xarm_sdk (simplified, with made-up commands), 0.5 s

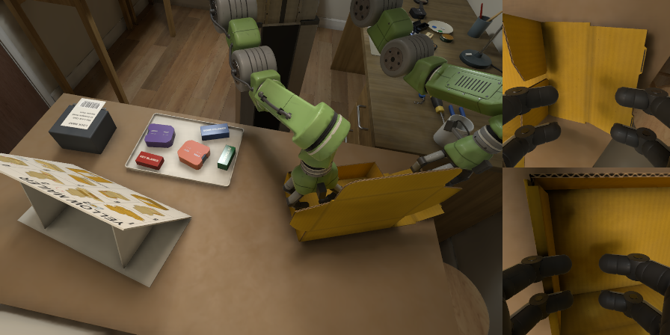R 544 -82 74, 1 19 -98, 5 98 19, 22, tips 18 -19 131, 18 19 130, -18 19 130, -18 -20 131. L 554 226 84, -2 -30 -95, 3 95 -30, 46, tips 19 31 130, 18 -31 131, -18 -31 131, -18 31 131. Base. Camera 802 -322 642, -54 17 -82, 21 98 6
right.set_servo_cartesian([543.5, -81.8, 74.1, 168.9, 0.1, 177.2])
right.set_gripper_position(146)
right.move_thumb(18.3, -19.2, 130.8)
right.move_index(18.4, 18.5, 130.2)
right.move_middle(-18.4, 18.6, 130.3)
right.move_ring(-18.4, -19.9, 130.8)
left.set_servo_cartesian([554.1, 226.1, 83.6, -162.4, -0.6, 178.1])
left.set_gripper_position(311)
left.move_thumb(18.8, 31.1, 130.4)
left.move_index(18.4, -31.1, 130.7)
left.move_middle(-18.4, -30.6, 130.7)
left.move_ring(-18.4, 30.6, 130.7)
base.move(0.0, 0.0, 0.0)

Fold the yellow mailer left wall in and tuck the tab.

right.set_servo_cartesian([543.3, -82.2, 65.3, 168.2, -0.1, 177.4])
right.set_gripper_position(171)
right.move_thumb(17.6, -22.7, 134.4)
right.move_index(18.4, 18.3, 130.3)
right.move_middle(-18.4, 18.2, 130.4)
right.move_ring(-18.4, -22.6, 131.9)
left.set_servo_cartesian([557.1, 259.2, 54.1, -163.1, -0.3, 177.9])
left.set_gripper_position(309)
left.move_thumb(18.8, 30.9, 130.4)
left.move_index(18.4, -31.3, 130.6)
left.move_middle(-18.4, -30.5, 130.2)
left.move_ring(-18.4, 30.4, 130.7)
base.move(-0.1, 0.0, 0.0)
